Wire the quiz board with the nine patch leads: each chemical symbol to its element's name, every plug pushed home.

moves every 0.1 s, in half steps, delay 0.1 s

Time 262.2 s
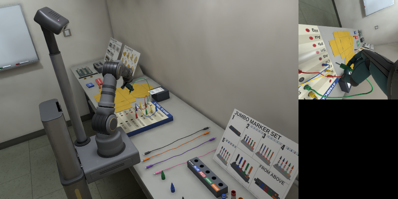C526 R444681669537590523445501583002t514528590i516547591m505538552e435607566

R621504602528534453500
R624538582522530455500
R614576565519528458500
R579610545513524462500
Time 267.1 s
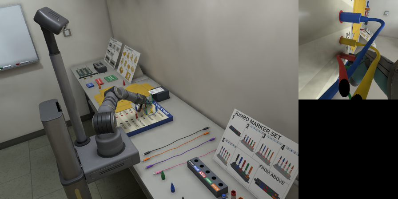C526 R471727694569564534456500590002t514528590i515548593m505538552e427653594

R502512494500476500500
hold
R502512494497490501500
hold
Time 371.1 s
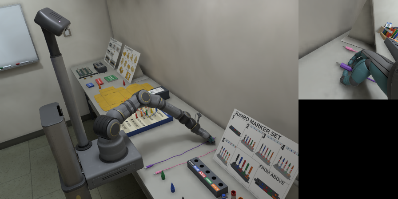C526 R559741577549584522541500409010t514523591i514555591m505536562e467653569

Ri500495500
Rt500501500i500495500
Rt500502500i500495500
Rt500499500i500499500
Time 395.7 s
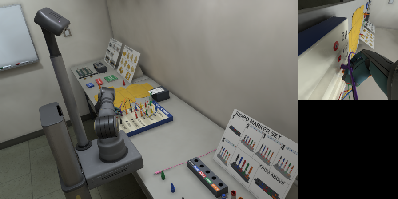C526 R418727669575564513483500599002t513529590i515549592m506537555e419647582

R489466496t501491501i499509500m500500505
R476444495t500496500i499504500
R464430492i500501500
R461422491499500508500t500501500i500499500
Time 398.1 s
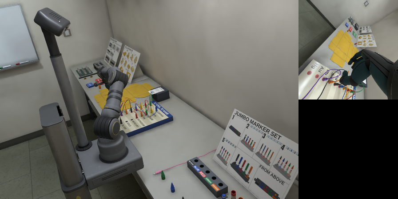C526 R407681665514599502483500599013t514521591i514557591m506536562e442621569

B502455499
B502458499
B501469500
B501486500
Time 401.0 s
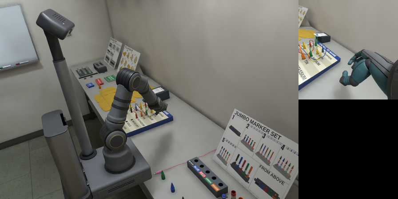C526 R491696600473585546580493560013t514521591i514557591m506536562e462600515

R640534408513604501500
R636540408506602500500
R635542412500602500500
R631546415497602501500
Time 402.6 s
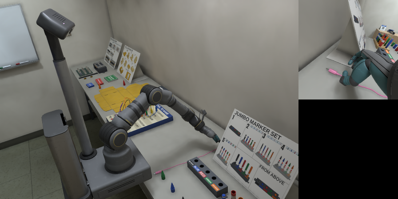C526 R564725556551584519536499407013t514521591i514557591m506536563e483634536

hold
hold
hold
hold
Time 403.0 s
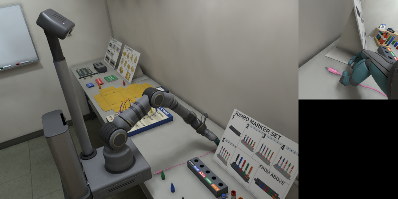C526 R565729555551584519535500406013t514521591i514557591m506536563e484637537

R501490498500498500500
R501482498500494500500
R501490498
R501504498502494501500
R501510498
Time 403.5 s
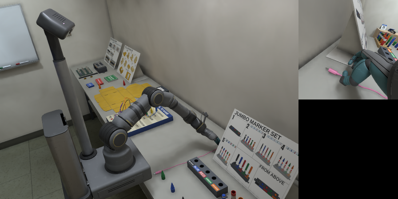C526 R565728555550584520537500407013t514521591i514557591m506536563e484635536

hold
hold
hold
hold
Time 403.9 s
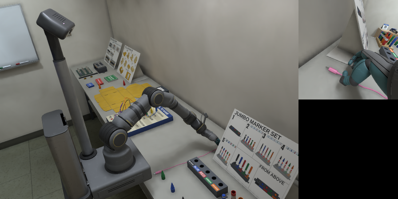C526 R565729555550584521538500408013t514521591i514557591m506536563e484636536

R511508504
R524518510
R539530516500502500500
R545540518
R539544516
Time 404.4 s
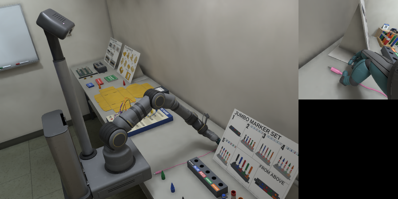C526 R568731556550584521538500408013t514521591i514557591m506536563e486640536

R532544511
R520538508
R511530504
R506520502
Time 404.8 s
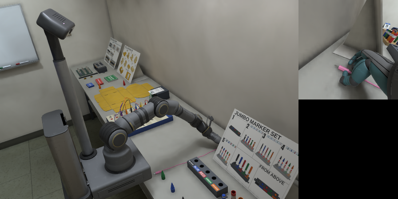C526 R573738558550584520537500407013t514521591i514557591m506536563e489651536

hold
R501504498
hold
hold
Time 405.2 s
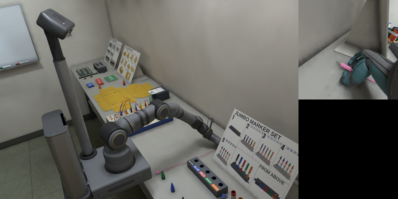C526 R574741559550584520537500407013t514521591i514557591m506536562e489654536

Rm499500500
Rt500504500i500495500
hold
Rt500504500
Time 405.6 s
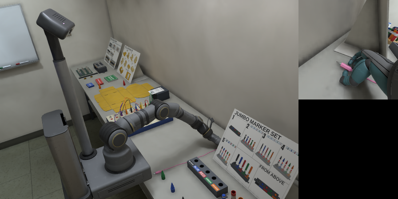C526 R574741559550584521538500407012t515522591i514557591m505536562e489654536

Rt500503500i501495500
Ri501495500
Rt500502500i501495500
Rt500502500i500495500
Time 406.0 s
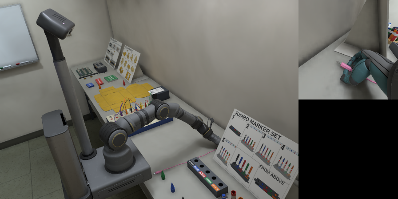C526 R574741559550584521537500407005t515526591i515551592m505536562e489654536

Rt500500499i500498499
Rt500503498i501496497m501500498
Rt501507496i502493495m501500497
hold
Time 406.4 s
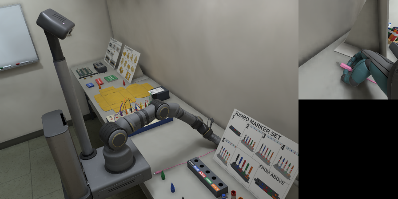C526 R574741559550584521537500407004t515526590i515549592m505536562e489654536

Rt500505498i500496498m500500497
Rt500503499i499497499m500500497
hold
Rm500500497
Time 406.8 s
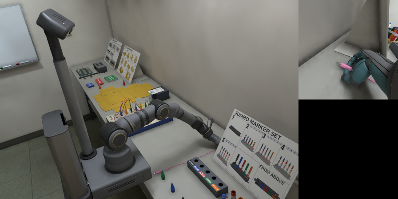C526 R574741559550584521537500407003t515527590i516548591m506536558e489654536

hold
hold
R500484500t501506498i501494498m500501498
R500468500i501494497
R501444498498498499500t501507498i501493497
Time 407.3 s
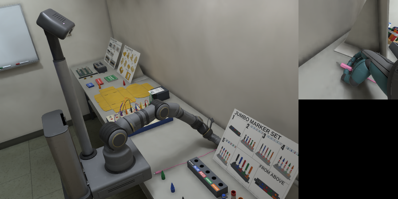C526 R574740559550584521537500407003t515527590i515548591m506536555e489654536

R501424498497496497500m500501499
R501402498494490493500
R497382501491480490500t501507497
R481370510487470488500e451384498
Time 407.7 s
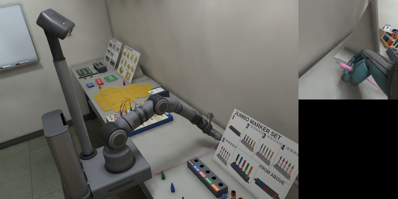C526 R574730559551584521539499408003t515527590i515548592m506538553e488645536

R458366524486460488500t501508497i501492496
R426386544484450491500t501510496i502491495
R399410563483440495500t501511495i502490494
R380438575480434501500t502512494i503488493
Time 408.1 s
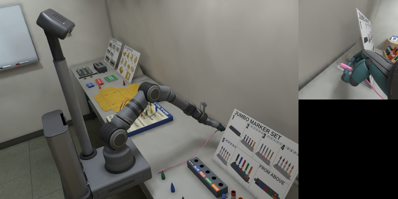C526 R569710562552582525556489418003t515528590i515547592m506538553e479626535

R370456583481430503500t502513493i502487492
R366468586483428506500t502515492i503486491
R364476588482426508500
R363482589482426508500
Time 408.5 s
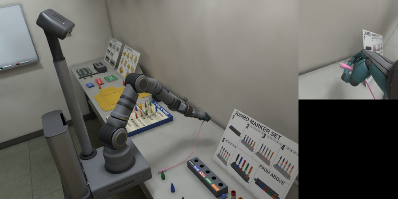C526 R549701575541585534582482446002t515528590i516547592m506538553e467612533

R363486589480426507500
R363490589478424506500
R365492590474424505500
R361494593470422501500
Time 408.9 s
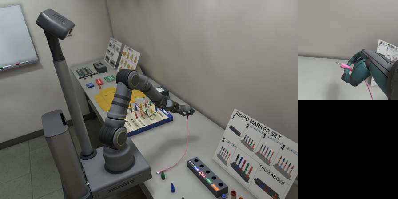C526 R527699590523590537597482484002t514528590i516547591m506538553e459606530

R361494593464422494500
R361496595458422487500t502510496i502489494
R360496597452422479500t502506498i501493497m500500499
R358500596448422468500
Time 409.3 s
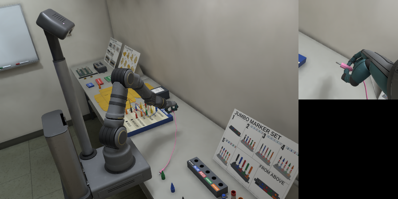C526 R505698605511596526594481529002t514528590i516547592m506538553e453604531

R354500596445424459500
R352502596445426450500
R351504593445428444500
R351508591448432441500
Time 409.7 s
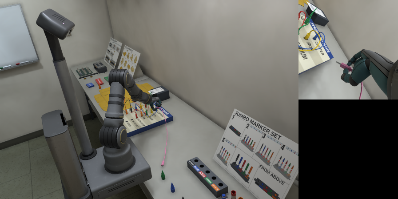C526 R483698620524597504569480570003t515527590i515548592m506538552e448607538

R351510591454438438500t501508496i502491494m500500501
R352512589460442439500t501510495i502490493
R353514588466446441500t501511494i502489492
R362520580471450448500t501513494i501488492
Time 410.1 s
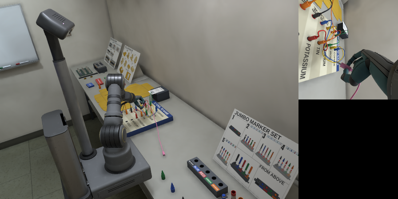C526 R460699635555583493534486593003t515528590i517547592m506538553e440617549

R377530571476454454500t501514493i501487491
R413550551480464464500t502515493i503486491
R449570529483476472500
R480578513
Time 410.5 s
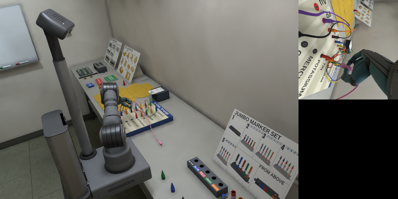C526 R441703647576565498507496600002t515528590i516547591m506538553e429632558

R494578504495494491500
R500566500t501511495i502490494
R503552499t501506498i501494497m500500499
R503534499
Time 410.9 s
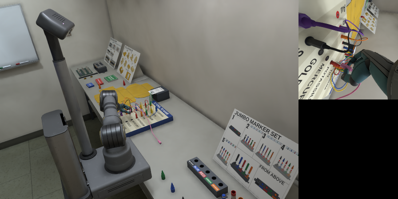C526 R438715649581559499501500600002t515528590i516547591m506538553e425643561

Ri500493496
Rt501507497
hold
R501498498
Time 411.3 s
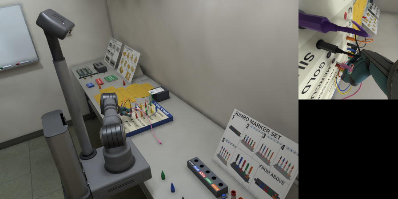C526 R438720649581559499501500600003t515527591i515547592m506538552e425646562

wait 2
R504504501
R506510502
R507512503
R509512504
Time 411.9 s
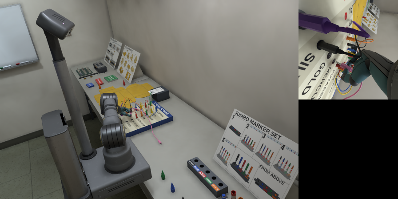C526 R438720649581559499501500600003t515527591i515547592m506538552e425647562

R509510504
R509510504
R506508502
R503508499
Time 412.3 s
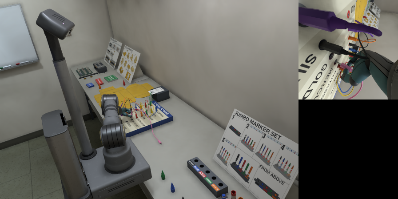C526 R439722650581559499501500600003t515527591i515547592m506538552e425649562

hold
hold
hold
hold
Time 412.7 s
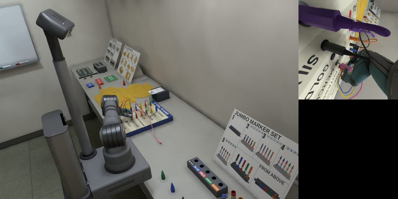C526 R439723650581559499501500600003t515527590i515547592m506538552e425650562

R501504498t502509496i502491495m500500501
R501506498t502511495i502490494
Rt502512494i502488493
Rt502514493i502487492
Rt503515493i502486491
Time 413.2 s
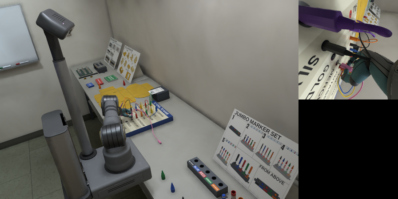C526 R439723650581559499501500600002t514528590i517547591m506538553e425650562

hold
Rt503514493
hold
hold
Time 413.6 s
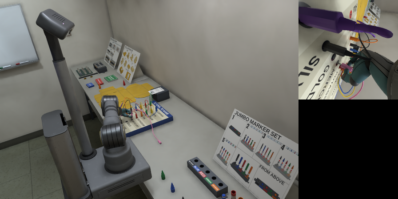C526 R439724650581559499501500600002t514528590i515547591m506538553e425650562

R495502496500500504500t503516492i503485490
R490500494500500506500i504484490
R490506494500500511500t504516491
R494512493500500511500
R498518495
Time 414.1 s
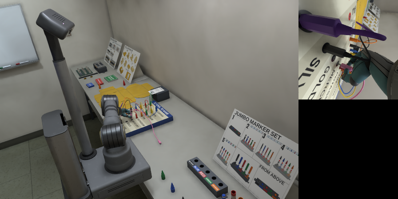C526 R438724650579561499501500600002t514529590i515548591m506538553e425649562

R498520495500498506500
R499516497499490504500e497492497
R500516496499480502500
R500516496499472502500
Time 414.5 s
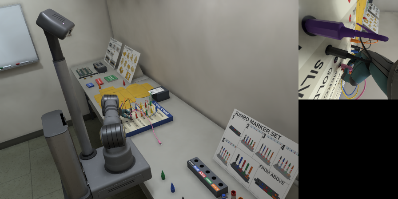C526 R438725650577564501500499600002t515529590i515548592m506538553e426649562

R500516496499468502500
R500516494497468501500
R500518494498468499500
R500516496498468499500
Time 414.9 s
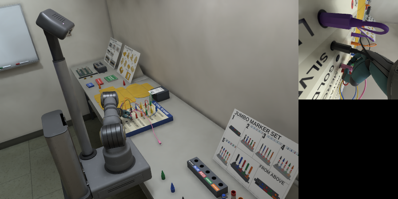C526 R437726650576564512485499599002t514529590i515548592m506538553e426644561

R500514494498468499500
R500514494497476501500t503515492i504483488
hold
R500514496
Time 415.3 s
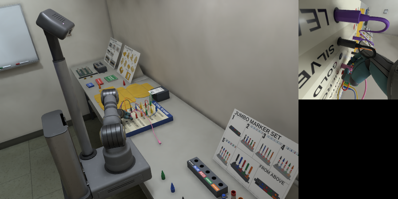C526 R438727650573564524469499595002t514529589i515548592m506538553e428640561

hold
hold
hold
R500506496t502511495i503486491
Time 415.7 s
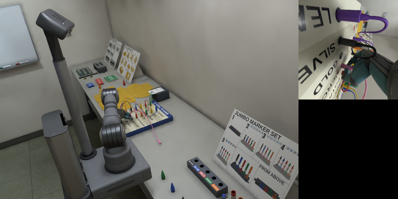C526 R438727650572564526467499594002t514529589i515548592m506538553e428639560

R499500497t501504499i501495498
R499498497t500499500i500501500
R500496496t500499500
R495484496t500498500i500501500
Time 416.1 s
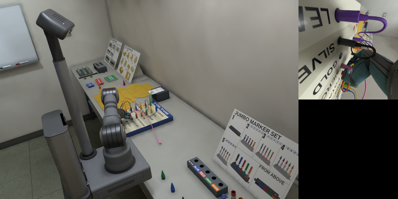C526 R437727650572564526467500594003t514528590i515549592m506538553e428639560

R490466494t500498500i500502499
R476444490t499494500i499506499m500500501
R464428483t500494501i499508499m500499504
R450420480498500510500t500497501i499506500m500498506
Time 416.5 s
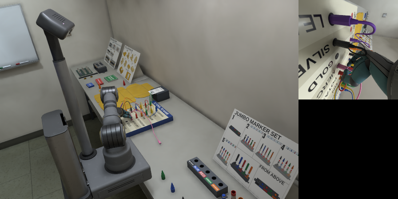C526 R436723650572565526466500594008t514525590i515552592m506538553e428635559

R441416476494502521500i500502500m500499506
R435414474485502537500m500500505
R433412473479500552500m500500504
R429408472476500566500
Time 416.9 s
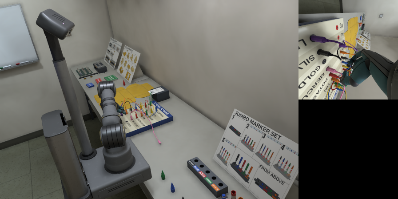C526 R427711646566571523467500594013t514522591i514557592m506536560e428625554

R428404471474500576500
R429404474475500574500
R430406476478498566500
R434412478484498550500
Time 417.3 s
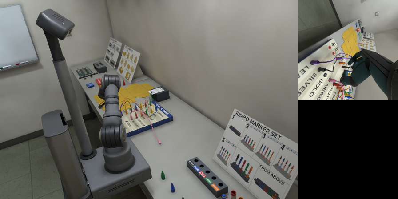C526 R414697642536593512467500594012t514522591i514557592m506536562e437616548

R436418477488498534500
R444430478
R452442481
R469462485
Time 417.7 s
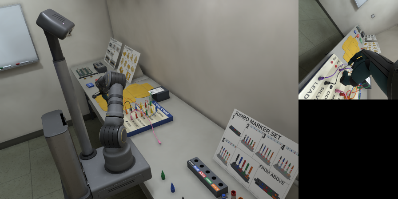C526 R404686638515599506466500594012t514522591i514557592m506536562e443613545

hold
R495492496
hold
hold
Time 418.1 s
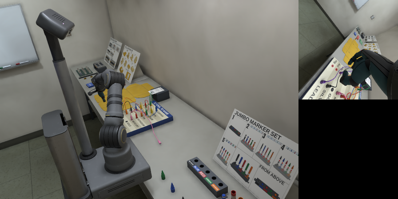C526 R399680636513599505466500594012t514522591i514557592m506536562e442612544

hold
R503498499 B500501500
B501510500
B501524500
B502537500
